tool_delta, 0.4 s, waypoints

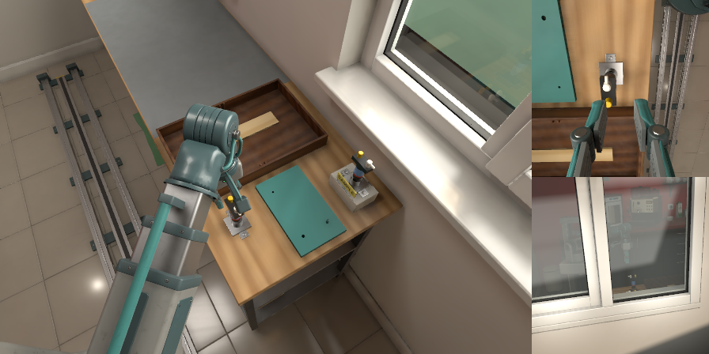R -89 642 346, 0 100 0, -85 0 -52, 28. Base. Camera 1659, -1 85 53, 100 1 0

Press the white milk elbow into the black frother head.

done
